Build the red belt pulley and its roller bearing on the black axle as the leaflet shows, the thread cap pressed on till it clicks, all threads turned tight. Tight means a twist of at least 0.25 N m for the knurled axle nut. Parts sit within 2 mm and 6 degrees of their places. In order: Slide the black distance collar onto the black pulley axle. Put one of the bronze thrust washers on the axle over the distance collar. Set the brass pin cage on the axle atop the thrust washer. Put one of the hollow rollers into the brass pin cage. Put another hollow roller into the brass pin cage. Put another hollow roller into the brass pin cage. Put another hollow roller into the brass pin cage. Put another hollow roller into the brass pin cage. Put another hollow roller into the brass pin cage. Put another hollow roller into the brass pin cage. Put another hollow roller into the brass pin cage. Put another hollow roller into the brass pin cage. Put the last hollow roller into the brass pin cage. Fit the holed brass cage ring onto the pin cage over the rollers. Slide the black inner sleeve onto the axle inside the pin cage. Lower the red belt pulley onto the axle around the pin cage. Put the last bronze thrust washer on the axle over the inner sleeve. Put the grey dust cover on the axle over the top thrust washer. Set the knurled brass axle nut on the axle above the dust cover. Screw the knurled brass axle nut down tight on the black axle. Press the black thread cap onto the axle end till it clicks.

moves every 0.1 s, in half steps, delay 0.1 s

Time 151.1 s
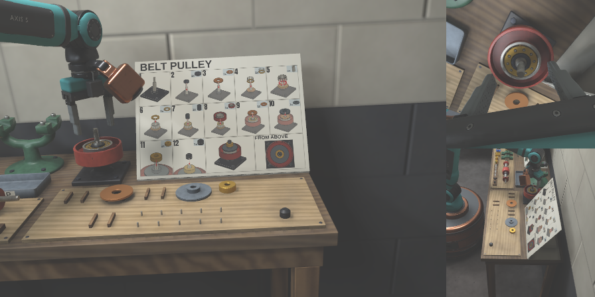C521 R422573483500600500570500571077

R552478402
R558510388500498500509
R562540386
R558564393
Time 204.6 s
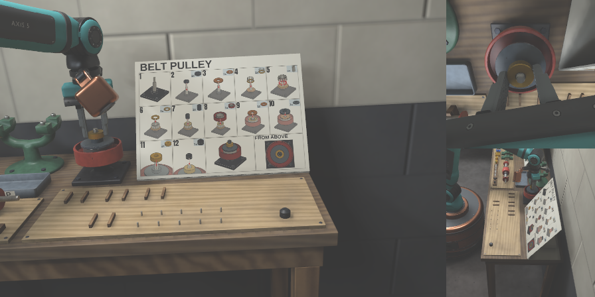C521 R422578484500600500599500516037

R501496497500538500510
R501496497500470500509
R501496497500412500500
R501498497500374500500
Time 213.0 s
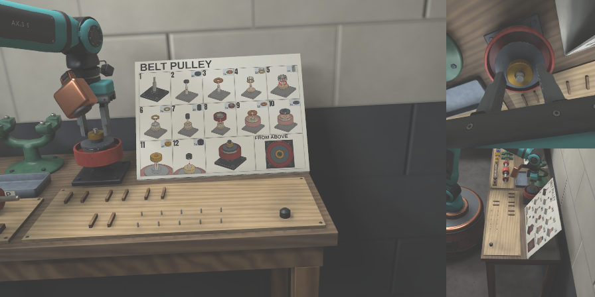C521 R422577484501600500599499488046

R534438478501494502500
R565452461500488500500
R591472445500482500500
R609492436500478500490
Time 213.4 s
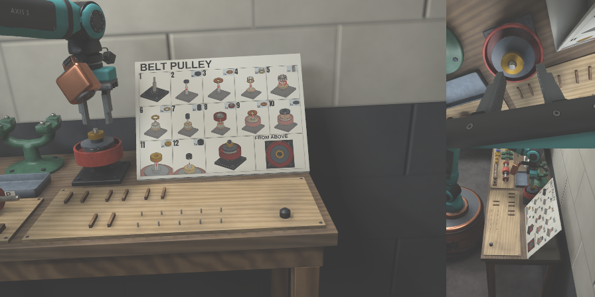C521 R427569481500600500600500491046

R618504432500476500500
R621512428502476499500
R621516428501474497500
R620518426499474498500
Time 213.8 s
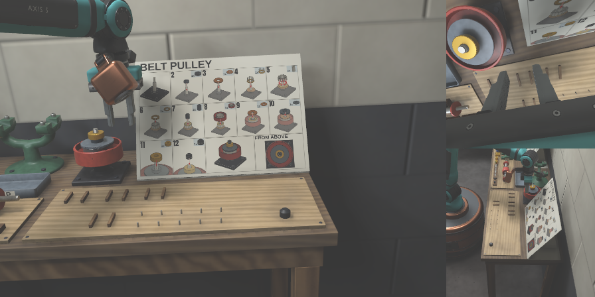C521 R445569471499600500600501504036

R619520429499474498500
R619520429499476498500
R619520429499476498500
R619520429499476498500
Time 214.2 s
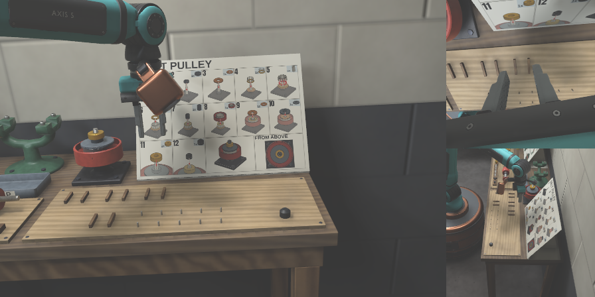C521 R464572460499600500598501518036

R620522431499476498500
R620522431499476498500
R621522428499476498500
R619520429501474497500
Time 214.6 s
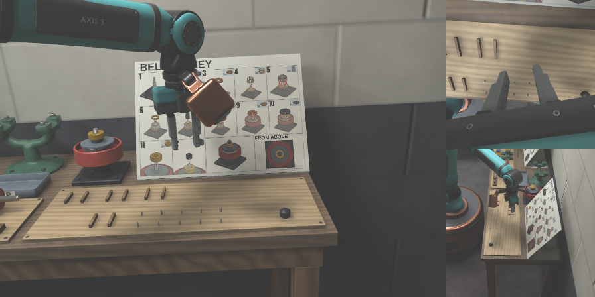C521 R486576447499600500594501533036

R619522429502474499500
R620522431500474500500
R620520431499476498500
R620522431499476498500
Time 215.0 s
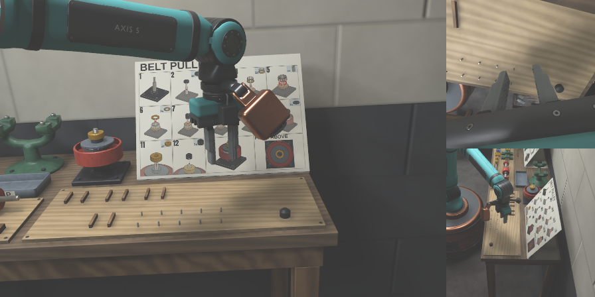C521 R502580437499600501589501545036

R617524430499476498500
R607534437499478498500
R588550447499482498500
R561560465499488498500
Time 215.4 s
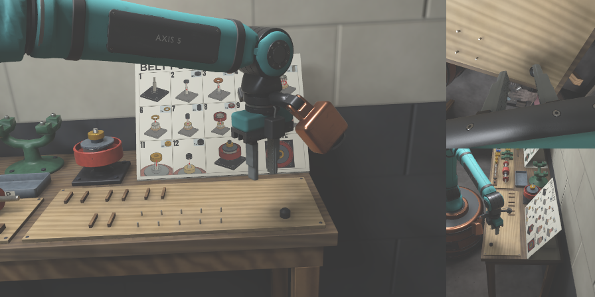C521 R522584426499600500582501557036

R530564480
R510552493
R501532497
hold
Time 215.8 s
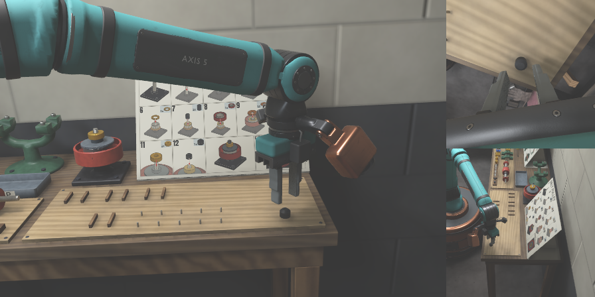C521 R529594421499600500579501561036

hold
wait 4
R495496503
hold
hold
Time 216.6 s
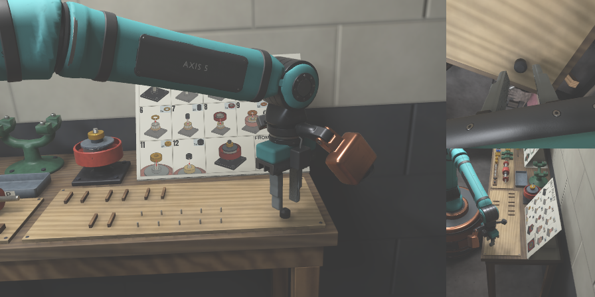C521 R530596421500600500579501561036

hold
hold
R497510499502498499500
R498524501
R498534501
